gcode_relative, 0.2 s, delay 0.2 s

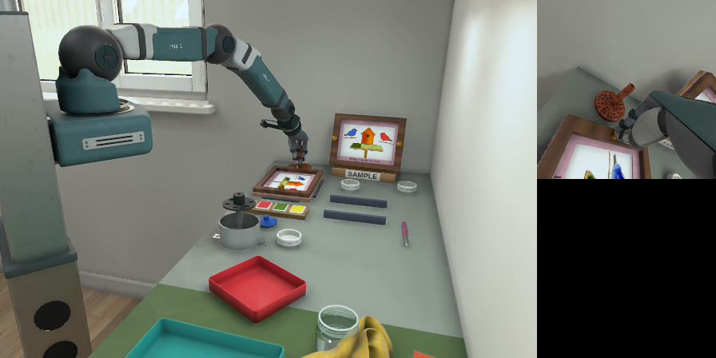R 765 246 57, 1 0 -100, 95 31 2, 0, tips 15 41 124, 23 46 124, 6 47 123. Base. Camera -137 -908 507, 53 78 -34, 83 -56 0

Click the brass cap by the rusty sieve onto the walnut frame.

G91 G1 X0.1 Y0.3 Z-2.9
